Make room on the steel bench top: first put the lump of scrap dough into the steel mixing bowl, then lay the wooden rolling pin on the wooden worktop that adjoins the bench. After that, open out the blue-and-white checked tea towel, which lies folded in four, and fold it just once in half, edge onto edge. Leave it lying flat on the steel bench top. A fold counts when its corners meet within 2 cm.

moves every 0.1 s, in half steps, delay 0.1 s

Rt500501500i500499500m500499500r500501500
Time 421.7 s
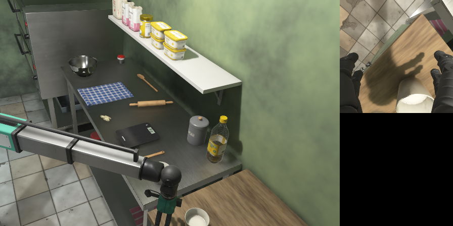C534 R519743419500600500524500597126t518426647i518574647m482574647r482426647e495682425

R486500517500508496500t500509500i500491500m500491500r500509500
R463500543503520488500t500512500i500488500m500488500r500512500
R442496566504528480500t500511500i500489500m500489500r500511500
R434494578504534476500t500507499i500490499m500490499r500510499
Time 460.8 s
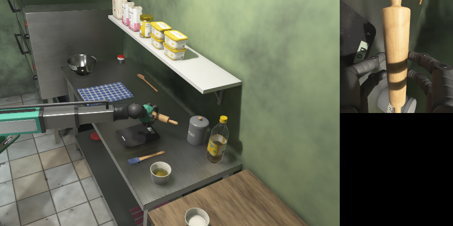C534 R499728571535558574526418552033t519476646i518525646m482525646r482476646e453692520

R560510396494534501500
R560506396496534500500
R560500396497536499500
R561494398498536496500
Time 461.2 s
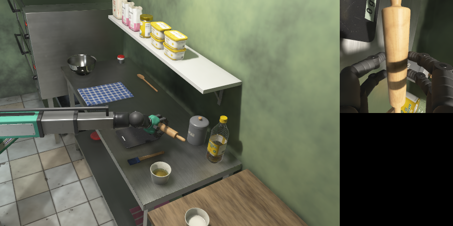C534 R513730547553561560540420546033t519476646i518525646m482525646r482476646e456693506

R561492398500534496500
R560488396503534492500
R561486398505534491500
R561484398505534491500
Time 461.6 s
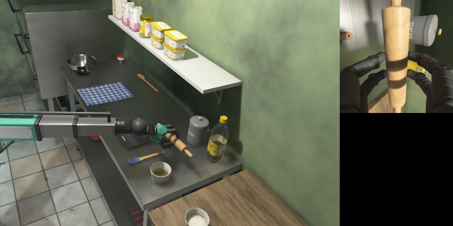C534 R527728524569558544548419533033t519476646i518525646m482525646r482476646e460692494

R562482399505532491500
R565484400504530494500
R569490401503528497500
R572498402504526498500
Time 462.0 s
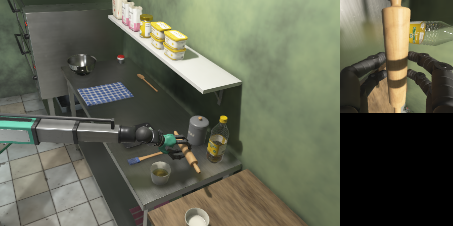C534 R542725500580553528549415518033t519476646i518525646m482525646r482476646e467692483

R573506403503524503500
R573512405501524506500
R576514406498524510500
R579516407498524510500
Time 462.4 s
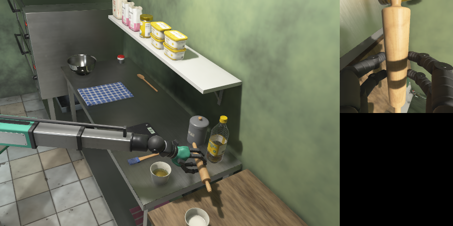C534 R558726478583554513553416506033t519476646i518525646m482525646r482476646e482693471

R577518408499522512500
R575530413498522519500
R570540418499520527500
R555552438500516535500
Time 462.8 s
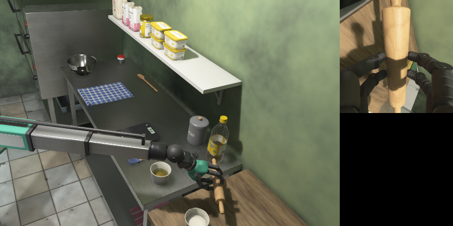C534 R575731457578562498562422498033t519476646i518525646m482525646r482476646e503693460

R536558459502510543500
R521556479504504547500
R511550491504502547500
R507540497505500544500
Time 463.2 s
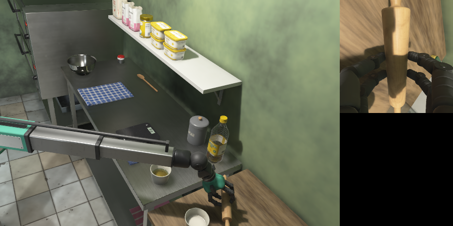C534 R584744447555583494583445491033t519476646i518525646m482525646r482476646e526693453

R507532497506500541500
R505522498504500533500
R504512498502500523500
hold
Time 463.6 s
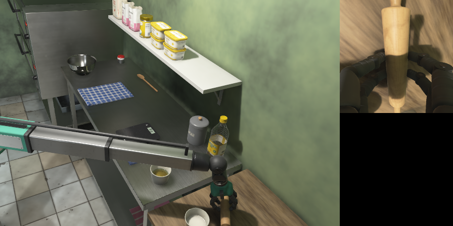C534 R585752446528596497595472489033t519476646i518525646m482525646r482476646e543692451

R500500500502500504500
hold
R500500500
hold
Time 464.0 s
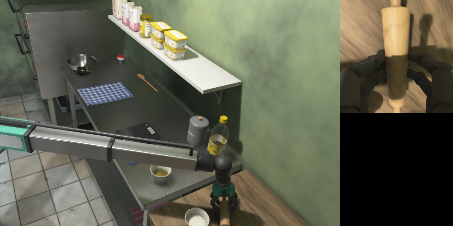C534 R585752446522597498597478489033t519476646i518525646m482525646r482476646e547692450

R500506500e498508501
R500512500e498514501
R500512500e499512503
R500504500
hold
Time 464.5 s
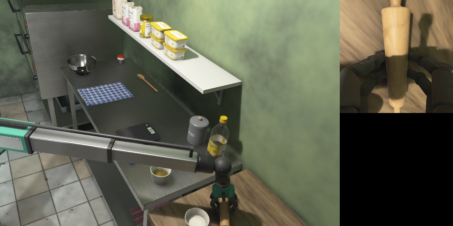C534 R585754446522597498597478489033t519476646i518525646m482525646r482476646e546694450

hold
R500500500t500510497i500486496m500486496r500514496
Rt500501500i500499500m500499500r500501500
Rt500499500i500501500m500501500r500499500
Rt500497500i500502500m500502500r500498500
Rt500497500i500503500m500503500r500497500
Rt500493500i500506500m500506500r500493500
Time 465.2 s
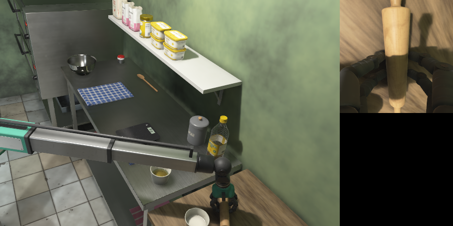C534 R585754446522597498597478489038t519474647i518528647m482528647r482474646e547694450

Rt500493500i500506500m500506500r500493500
Ri500504500
Rm500502500
hold
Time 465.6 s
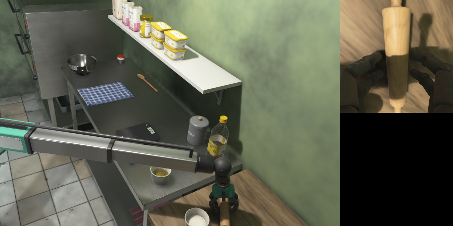C534 R585754446522597498597478489051t519466647i518534647m482534647r482467647e547694450

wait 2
R500496500
R500484500e498484501
R500470500e498470501
R500462500e498464501
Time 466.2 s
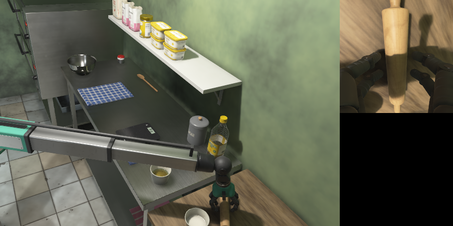C534 R585752446522597498597478489052t519466647i518534647m482534647r482466647e547693450

R500468500e498470501
hold
R500498500
hold
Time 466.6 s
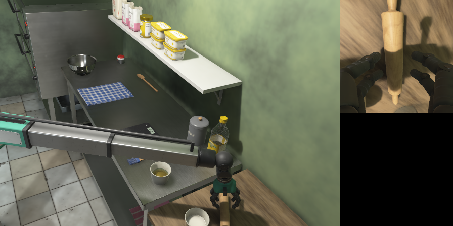C534 R585747446522597498597478489052t519466647i518534647m482534647r482466647e547687450

hold
R494494505497500488500t500501500i500498500m500498500r500501500
R485486511496500476500t500507498i500490498m500490498r500510498
R477476517495500465500t500503500i500497500m500497500r500503500
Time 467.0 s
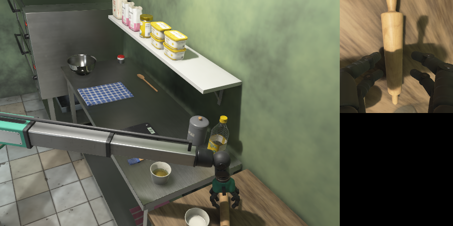C534 R584746447528596496595471489050t519467647i518533646m482533647r482467646e544687451

R474466521496500458500t500507499i500491499m500491499r500509499
R467458528497500455500t500499501i500502501m500502501r500498501
R457450541500498456500
R445452562504496461500
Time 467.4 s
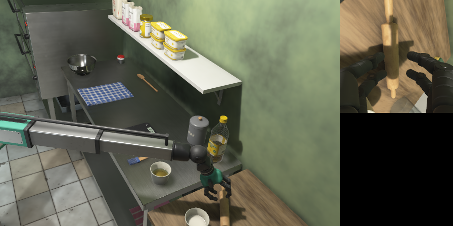C534 R579737452557582494582443490040t519472646i518527646m482527646r482473646e522687457

R433458579510496469500
R428468588512496479500
R428478592514494487500
R428486594516492491500
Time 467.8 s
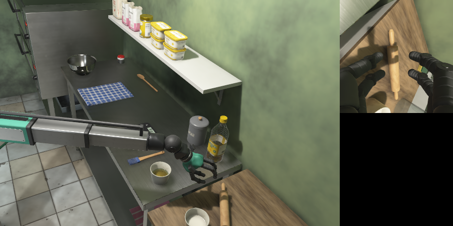C534 R564729470573569502568428488044t519470647i518530647m482530647r482470647e497687468

R428490594517492494500
R427492595518492496500
R428490594518492496500
R429490596516492497500
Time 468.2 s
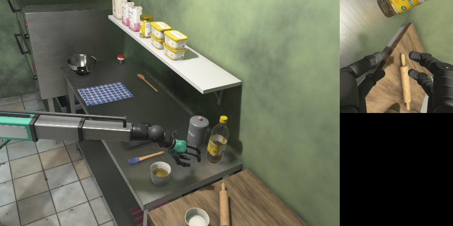C534 R548726492575564515566427482044t519470647i518530647m482530647r482470647e479687481

R432494597514492498500
R435496598513490501500
R435498600512490503500
R435500600511490506500
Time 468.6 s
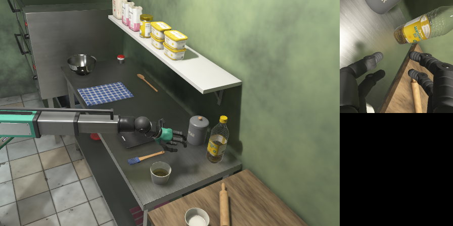C534 R532725514574561527567429478044t519470647i518530647m482530647r482470647e463687494

R436502601510488508500
R440504604509488509500
R443506603509488509500
R443508603509486509500
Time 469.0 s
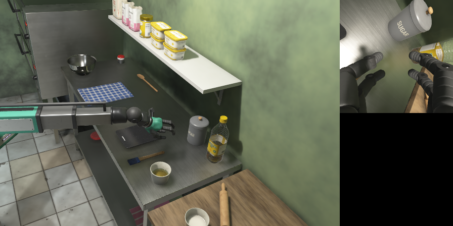C534 R518725537568563537572434479044t519470647i518530647m482530647r482470647e453687508

R441506602509486509500
R441504603510488508500
R441504603510488508500
R441502603509486509500
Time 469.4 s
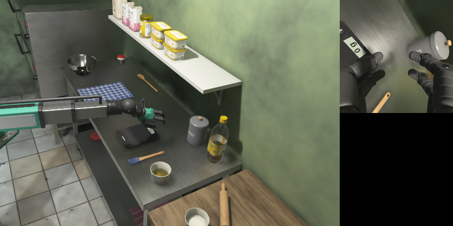C534 R505727561560565547579441482044t519470647i518530647m482530647r482470647e445687522

R441500603509486509500
R441498603510488508500
R443496603510488508500
R443498603509486509500
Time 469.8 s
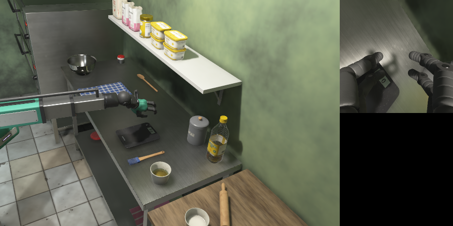C534 R491727584551565557584447485044t519470647i518530647m482530647r482470647e438687537

R441498603509486509500
R442500605507486510500
R444504604502484510500
R447508605500484511500
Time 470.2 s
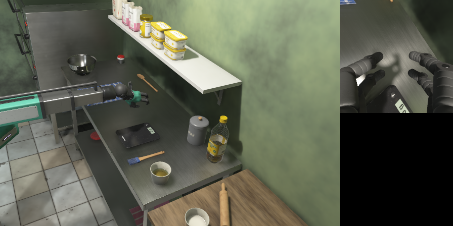C534 R478727608539565565588454492044t519470647i518530647m482530647r482470647e433687553

R448508607499482513500
R449512606498480514500
R451514606496480515500
R450514608494478516500
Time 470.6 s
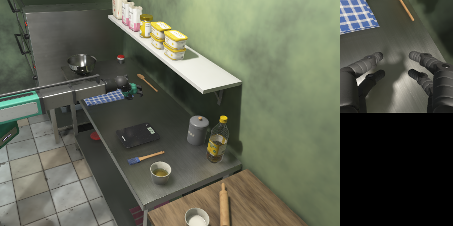C534 R466729632524569568593463505044t519470647i518530647m482530647r482470647e431687573

R450514608494476516500
R452510607494476516500
R452508607495476518500
R452504607497476517500
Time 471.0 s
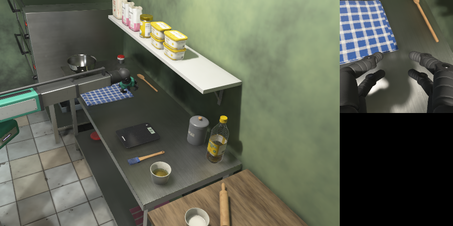C534 R454732656503574567594475523044t519470647i518530647m482530647r482470647e433687595

R453500609498476516500
R452496607499476518500
R453494605499476518500
R458494592500480515500
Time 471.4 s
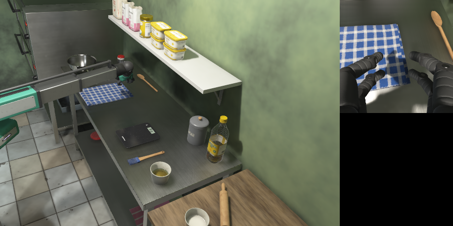C534 R443732680481574564590488541044t519470647i518530647m482530647r482470647e437687620

R469492571500486511500
R482494539501492506500
R496496511
hold
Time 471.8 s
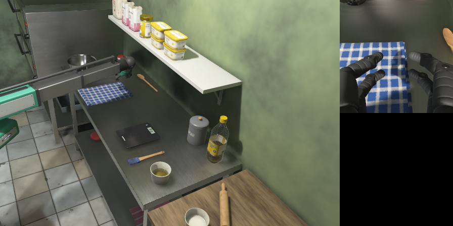C534 R437731693470572562587494549044t519470647i518530647m482530647r482470647e439687636

hold
R501518502489500496500
R501534506478498490500
R500542509471498489500
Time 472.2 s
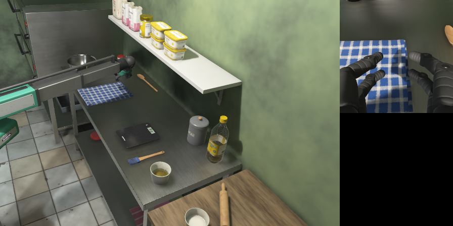C534 R437734693471576558587495550044t519470647i518530647m482530647r482470647e438687638

R501542506466500487500
R501538506465500485500
R499534507465498485500
R501530506466498483500
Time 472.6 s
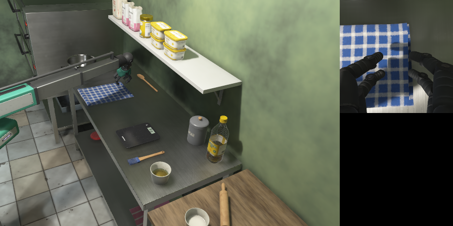C534 R437743694479591536586499551044t519470647i518530647m482530647r482470647e435687650

R499524507467500480500
R496518506468500482500
R495512504470500483500
R499506503475500483500
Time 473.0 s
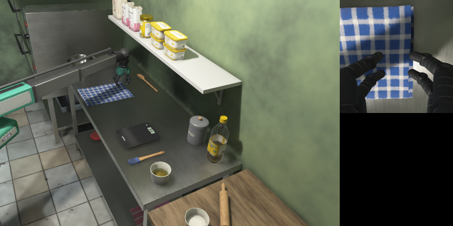C534 R437748695492599512586500552044t519470647i518530647m482530647r482470647e428687665

R497502503479500488500
hold
hold
R499500498500500500500
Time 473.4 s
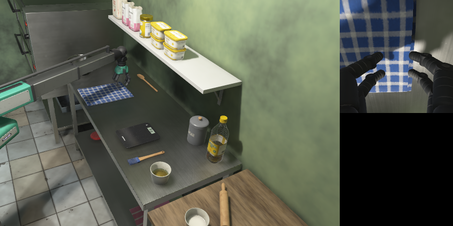C534 R437748695500600500586500552044t519470647i518530647m482530647r482470647e423687674

R500500500
hold
R500510500e500510500
R500526500e498526501
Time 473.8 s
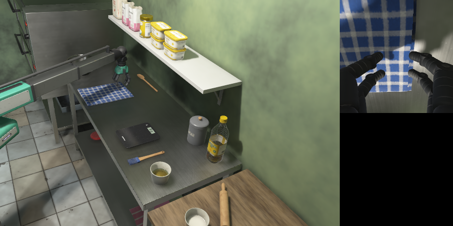C534 R437748695500600500586500552044t519470647i518530647m482530647r482470647e423687674

R501540502e500538500
R501542502e500540500
R500532500e498532501
hold
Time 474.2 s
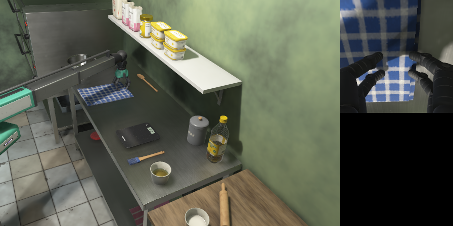C534 R437757695500600500586500552044t519470647i518530647m482530647r482470647e423694674

hold
R501504502
R500504500
hold
R502504499
R511504491498506501500m500501501
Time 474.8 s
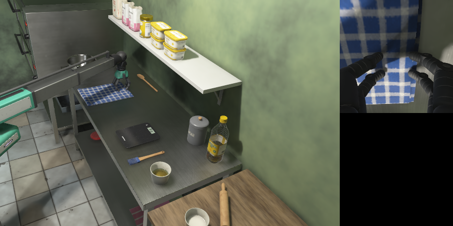C534 R437757695501600501586499552044t519470647i518530646m482530646r482470646e423696674

R526504479498514501500i500501501
R543504463499520503500
R553504452499526503500m500502502
R556504444498530501500t499501500i500502502
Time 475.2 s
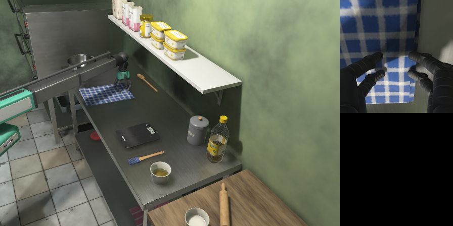C534 R441757691500600500590499544043t519470647i518529646m482529646r482470646e427696670

R557504437498532501500i500503502m500503502
R554504430500534500500m500504502
R550504427501534502500m500505502
R545504425499532503500i500505502r500499501
